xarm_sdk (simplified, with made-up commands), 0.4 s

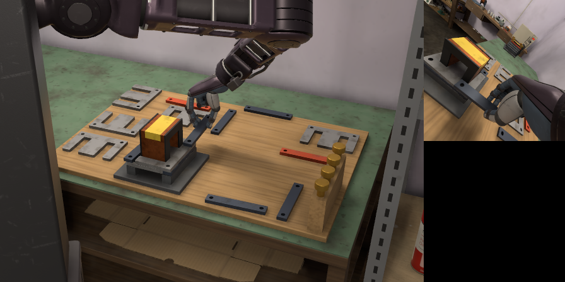R 355 -382 80, -4 4 -100, 52 85 2, 14, tips 13 23 105, 21 50 106, 4 50 104, -8 36 47, -18 35 43. Base. Camera -756 -202 700, 85 -15 -51, -17 -98 1
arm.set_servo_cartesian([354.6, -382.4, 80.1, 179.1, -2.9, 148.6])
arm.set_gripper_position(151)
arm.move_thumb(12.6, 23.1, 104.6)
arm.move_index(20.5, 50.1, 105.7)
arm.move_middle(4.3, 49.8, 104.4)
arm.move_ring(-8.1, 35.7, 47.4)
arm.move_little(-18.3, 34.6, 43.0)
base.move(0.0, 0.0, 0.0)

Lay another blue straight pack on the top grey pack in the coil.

arm.set_servo_cartesian([317.3, -356.0, 77.5, 179.1, -4.0, 148.6])
arm.set_gripper_position(0)
arm.move_thumb(15.3, 46.9, 96.1)
arm.move_index(17.9, 36.9, 100.7)
arm.move_middle(5.1, 40.8, 100.3)
arm.move_ring(-8.2, 34.9, 48.0)
arm.move_little(-18.1, 34.7, 43.0)
base.move(-0.1, 0.0, 0.0)
